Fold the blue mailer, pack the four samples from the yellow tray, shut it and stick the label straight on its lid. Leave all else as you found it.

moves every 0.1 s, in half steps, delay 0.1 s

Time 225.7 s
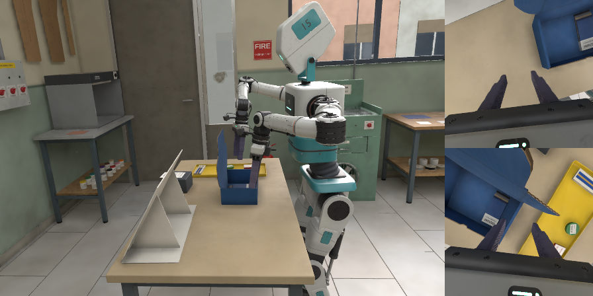C516 R512625642487599496469500595065e533540717 L525625548483599505525500597059e579558483

R441512602502448498497e547522564
R436514597502450500500e540524551
R430516592500450500497e532524538
R425520590498450500500e521522525
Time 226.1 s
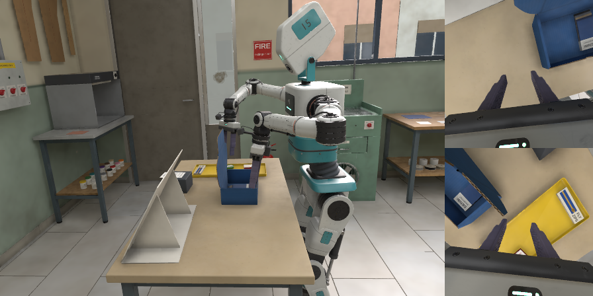C516 R499626664491599492437501577059e544545733 L525625548483599504525500597059e579557483

R421522585498452502497
R417520583500454504500
R416520580500454504497
R414520576498454504500
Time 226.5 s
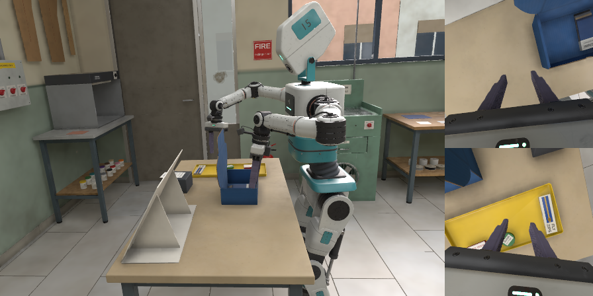C516 R482631683494599487414502550053e546550735 L525625548483599504525500597059e579557483

R415520572498456504500
R424516561500464504500
R442510547500472504500
R469504526500484502500
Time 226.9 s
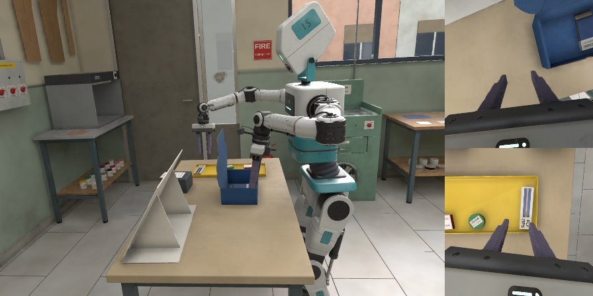C516 R466635698497599483403501524050e538556728 L525625548483599504525500597059e579557483

R489502507502494502500
R498500500
hold
hold
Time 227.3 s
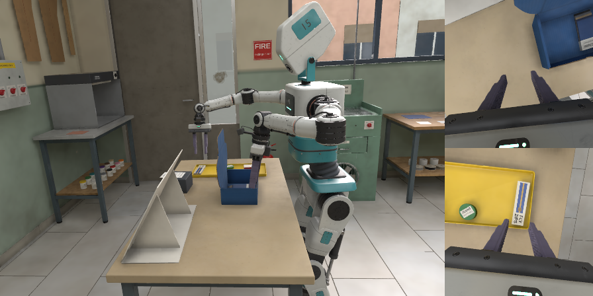C516 R460636702498598483401500514050e535557724 L525625548483599504525500597059e579557483

hold
R501522494
R502546486
R502566482
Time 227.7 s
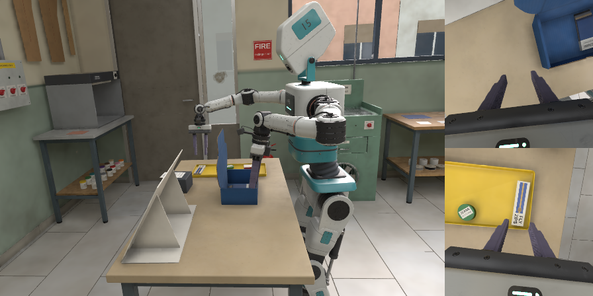C516 R461639701498599483401500514050e535558724 L525625548483599504525500597059e579557483

R502570484500502500500
R501562490
R501548494
R500534498
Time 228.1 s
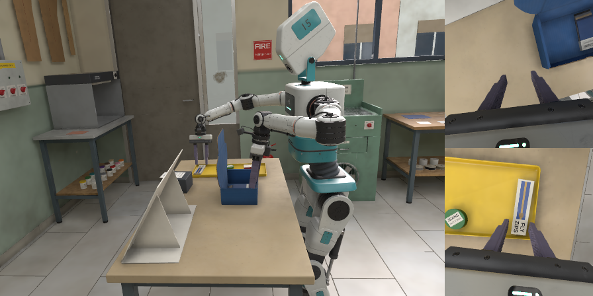C516 R461653699498599483401500515050e534565721 L525625548483599504525500597059e579557483

R500524500
R498512500
hold
hold
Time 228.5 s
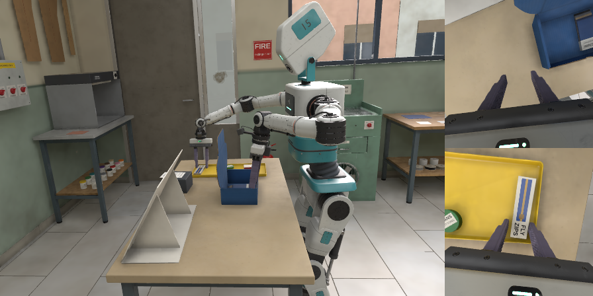C516 R461657698497599483401500515050e533568720 L525625548483599504525500597059e579557483

R502500500500500500497
hold
R500500502500500500497
hold
R500500498500500500497
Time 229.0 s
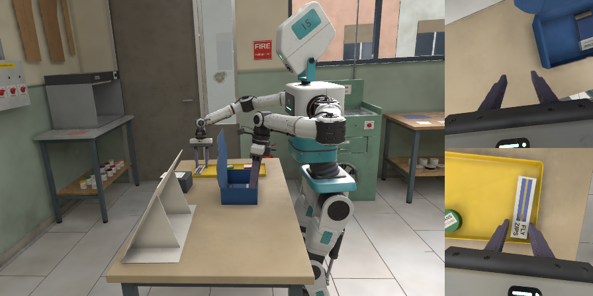C516 R461657699497599483401500515047e534568720 L525625548483599504525500597059e579557483

R500500498
R500500500500500500497
hold
R500500500500500500497
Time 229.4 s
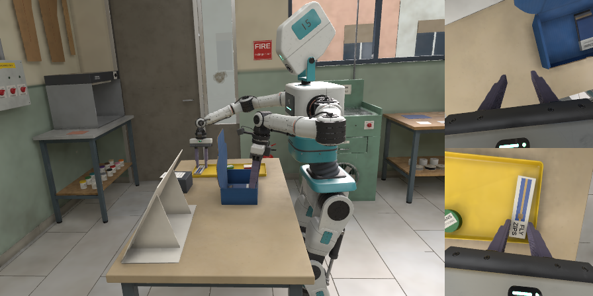C516 R461657698497599483401500515041e534568720 L525625548483599504525500597059e579557483

hold
R500496500500500500497
R500478500500500500497
R500454502500500500497
R501422508500500500497e508454519
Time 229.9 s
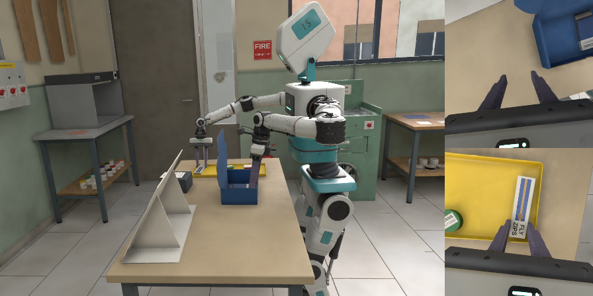C516 R461655698497599483401500515039e534567720 L525625548483599504525500597059e579557483

R502402516500500500497
R502406516498500500497
R504426515498500500497
R503458508500500498497
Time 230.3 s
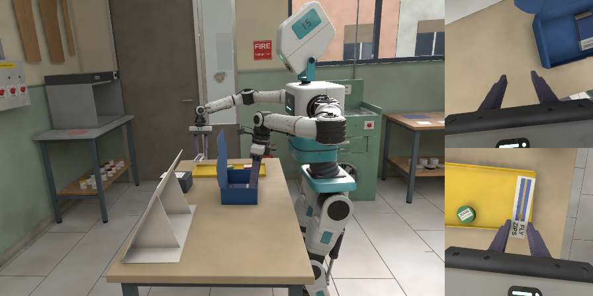C516 R461637701497598483401500515039e536557725 L525625548483599504525500597059e579557483

R500486502500500498497
R498500498500500500497
R500502500500500500497
R500500500500500500497
